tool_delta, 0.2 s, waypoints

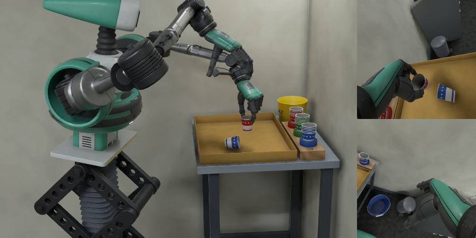R 133 361 1485, 0 100 0, 96 0 -28, 96, tips 15 -12 123, 21 106 124, 4 106 125, -13 107 122, -28 104 102. L 234 619 1840, 0 100 -1, -51 1 86, 24, tips 15 -20 124, 15 -74 125, 6 -44 66, -10 -41 59, -22 -41 54. Base. Camera 748, -1 32 95, 100 4 0

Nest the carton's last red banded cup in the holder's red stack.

R500500500 L445502483501499491485t501496500i500504499m500500500r500500500l500500500 B500500500
